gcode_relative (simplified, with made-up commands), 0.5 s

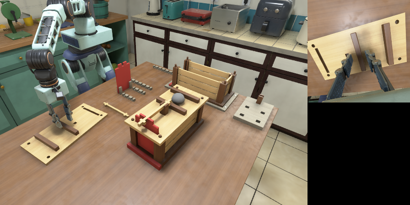R 518 -493 67, 1 1 -100, 14 -99 -1, 42. Base. Camera 1211 -726 625, -51 62 -60, 77 63 0

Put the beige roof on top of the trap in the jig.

G91 G1 X-0.2 Y-0.2 Z-30.0 A-0.5 B0.1 C0.0 S42.0
